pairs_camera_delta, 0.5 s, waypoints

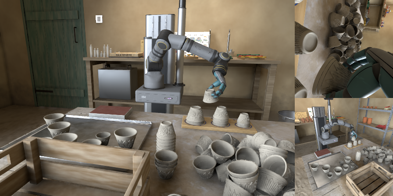R 294 -18 939, -67 74 -1, 31 27 -91, 48, tips 13 7 105, 17 69 105, 3 66 105. Base. Camera 379, 0 -97 -25

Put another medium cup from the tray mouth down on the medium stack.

position x=+59 y=+24 z=+9 rotation rx=-5.7 ry=-17.2 rz=+7.3 grip=-14 thumb thumb_x=+0 thumb_y=+14 thumb_z=-1 index index_x=+1 index_y=-10 index_z=-1 middle middle_x=+0 middle_y=-5 middle_z=-1 | base forward=+0 left=+0 turn_left=+0.0
